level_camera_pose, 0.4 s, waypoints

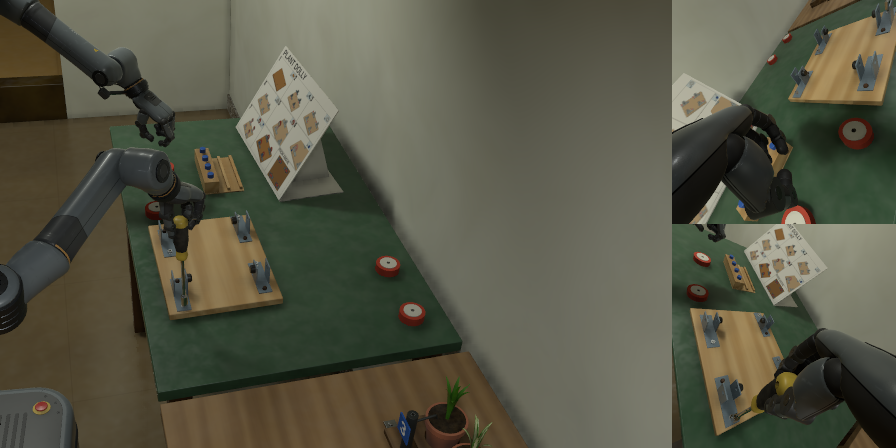R -232 982 1324, 0 100 -2, 53 1 85, 24, tips 20 27 126, 25 66 126, 6 67 121, -14 43 56. L -371 1076 1813, 1 100 1, -95 0 32, 8, tips 17 -29 107, 25 -64 109, 6 -44 75, -13 -40 67. Base. Camera 2022, 5 58 81, 100 -9 0
R442745581500600498553501585024t500500500i500500500m500500500r500500500 L407769703501600501405500532008t500500500i500500500m500500500r500500500 B500500500

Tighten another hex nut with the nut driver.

R443747582498600500600502504009t502545479i498477491m500487497 L408769703501600501405500532008
